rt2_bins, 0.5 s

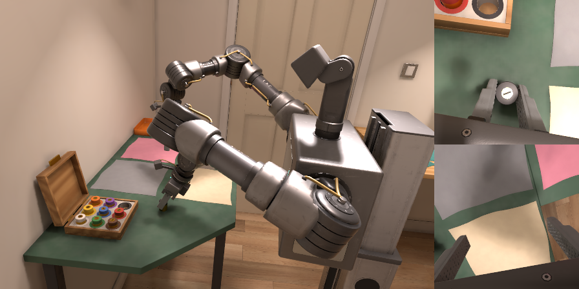R 569 -304 150, 0 0 -100, 0 -100 0, 110. L 517 -62 30, 47 0 -88, 0 -100 0, 28. Base. Camera 204 772 642, 15 -90 -40, -98 -19 7

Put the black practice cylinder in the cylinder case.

0 128 128 128 128 128 128 0 139 133 151 129 126 133 255 128 128 128
